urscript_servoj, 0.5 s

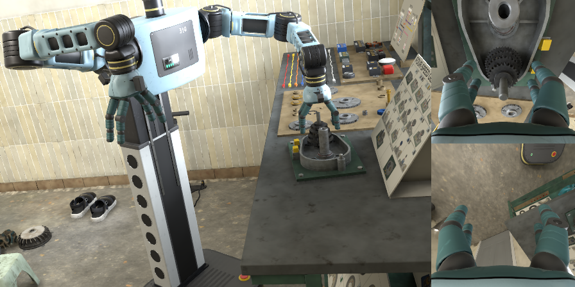R joints 7 108 2 106 -70 94 106, 388 -439 314, 0 0 -100, 0 100 0, 112, tips 19 -66 131, 19 66 131, -19 66 131, -19 -66 131. L joints 77 37 -89 87 -100 82 -93, 517 167 99, 0 0 -100, -80 -60 0, 91, tips 18 55 134, 19 -52 135, -19 -50 135, -19 55 134. Torso joints 779. Base. Camera 1254 -1115 677, -63 68 -37, 77 62 -16
servoj([0.1259, 1.8899, 0.0322, 1.8535, -1.2196, 1.6331, 1.8495]) # right
rq_move(0) # right
set_thumb([0.019, -0.066, 0.131]) # right
set_index([0.019, 0.066, 0.131]) # right
set_middle([-0.019, 0.066, 0.131]) # right
set_ring([-0.019, -0.066, 0.131]) # right
servoj([1.3446, 0.6542, -1.5545, 1.5151, -1.7460, 1.4358, -1.6311]) # left
rq_move(47) # left
set_thumb([0.018, 0.055, 0.134]) # left
set_index([0.019, -0.052, 0.135]) # left
set_middle([-0.019, -0.050, 0.135]) # left
set_ring([-0.019, 0.055, 0.134]) # left
set_torso([0.779])
set_base([0.000, 0.000, 0.0000])

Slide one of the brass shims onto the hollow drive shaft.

servoj([0.1281, 1.8900, 0.0317, 1.8544, -1.2193, 1.6342, 1.8503]) # right
servoj([1.3378, 0.7008, -1.5567, 1.5647, -1.7512, 1.4308, -1.6092]) # left
rq_move(42) # left
set_thumb([0.018, 0.053, 0.131]) # left
set_index([0.019, -0.054, 0.132]) # left
set_middle([-0.019, -0.054, 0.131]) # left
set_ring([-0.019, 0.054, 0.131]) # left
set_base([0.000, 0.000, -0.0003])
